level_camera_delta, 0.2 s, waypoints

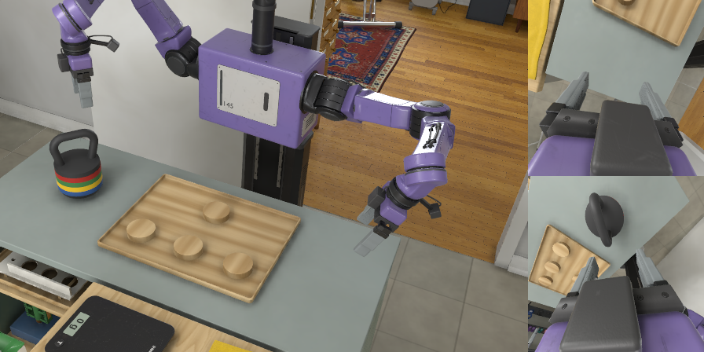R -416 768 1336, 0 100 0, -44 0 90, 70. L 267 858 958, -43 90 8, 20 0 98, 94. Base. Camera 1040, 4 60 80, 100 -6 0

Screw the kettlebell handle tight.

R501500499501500500500 L501501499500500500501 B500500500
